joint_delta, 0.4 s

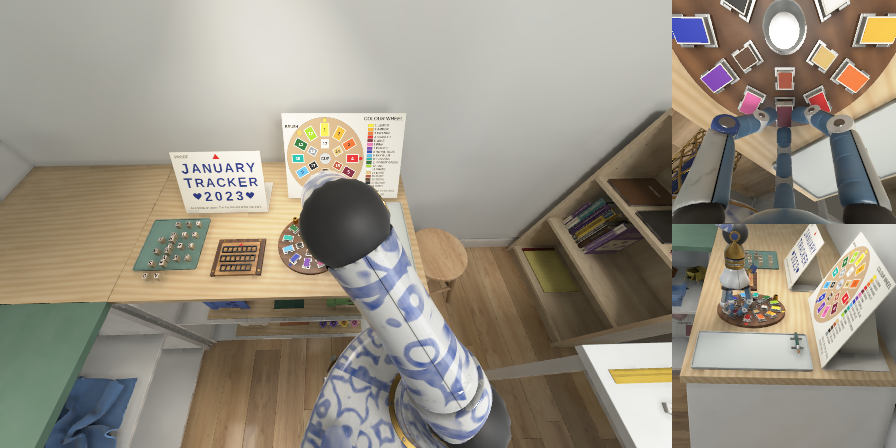R joints -73 41 -30 109 31 39 69, 349 335 39, -1 -1 -100, 71 -71 0, 18, tips 0 -17 146, 16 9 146, -13 8 145. Torso joints 532. Base. Camera 6 179 745, 52 22 -82, 39 -92 0

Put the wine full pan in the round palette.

R504508506499505492497485t500505498i495495497m503498499 B500500500
